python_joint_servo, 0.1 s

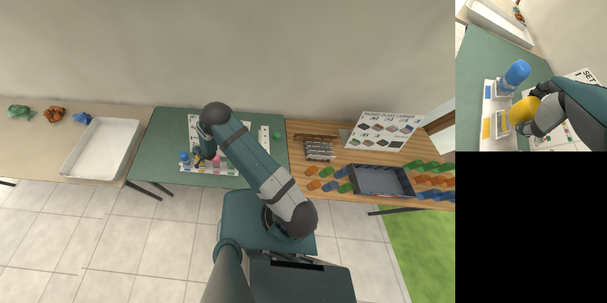R joints -47 65 106 -27 0, 413 397 148, 0 0 -100, 69 72 0, 48, tips 16 14 124, 24 77 125, 7 78 124. Torso joints 924. Base. Camera 2 177 1037, 47 4 -88, 9 -100 0
arm.servo_j([-0.814, 1.131, 1.843, -0.478, 0.005])
arm.gripper.move(0.048)
arm.move_thumb(0.016, 0.014, 0.124)
arm.move_index(0.024, 0.077, 0.125)
arm.move_middle(0.007, 0.078, 0.124)
torso.move(0.924)
base.move(0.000, 0.000, 0.000)

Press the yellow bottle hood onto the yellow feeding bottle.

arm.servo_j([-0.814, 1.139, 1.839, -0.472, 0.004])
arm.gripper.move(0.035)
arm.move_thumb(0.015, 0.014, 0.124)
arm.move_index(0.024, 0.076, 0.125)
arm.move_middle(0.007, 0.077, 0.124)
